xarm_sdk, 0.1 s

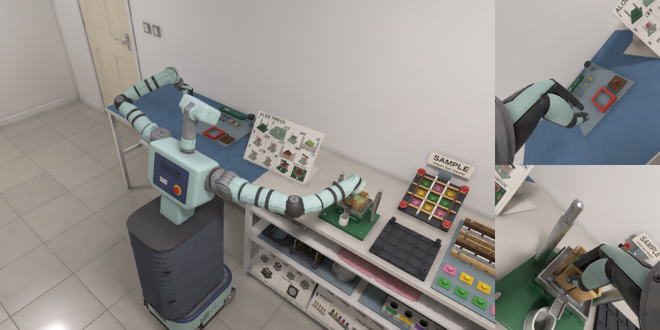R 515 -630 139, 5 10 -99, 100 5 5, 1, tips 14 33 104, 21 46 105, 5 46 105. L 454 398 314, 0 0 -100, -100 9 0, 1, tips 13 -29 104, 13 -49 105, 6 -37 62. Base. Camera -741 -1005 1240, 62 49 -61, 64 -77 3
right.set_servo_cartesian([514.5, -630.3, 139.2, 177.1, -5.9, 93.1])
right.set_gripper_position(5)
right.move_thumb(13.5, 33.0, 103.8)
right.move_index(20.7, 46.4, 104.9)
right.move_middle(5.1, 45.8, 104.5)
left.set_servo_cartesian([454.3, 398.2, 313.8, 180.0, 0.1, -95.1])
left.set_gripper_position(11)
left.move_thumb(12.7, -29.3, 104.2)
left.move_index(13.4, -49.2, 105.1)
left.move_middle(5.5, -36.8, 62.2)
base.move(0.0, 0.0, 0.0)

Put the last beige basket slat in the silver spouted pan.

right.set_servo_cartesian([514.8, -629.8, 137.4, 174.9, -5.8, 93.9])
right.set_gripper_position(0)
right.move_thumb(14.2, 45.5, 99.0)
right.move_index(19.1, 40.6, 102.5)
right.move_middle(4.9, 39.6, 101.8)
left.set_servo_cartesian([454.1, 398.3, 314.0, 180.0, 0.1, -95.1])
left.set_gripper_position(10)
left.move_thumb(12.8, -29.3, 104.2)
left.move_index(13.0, -48.8, 105.2)
left.move_middle(5.5, -36.8, 62.3)
base.move(-0.1, -0.2, 0.0)
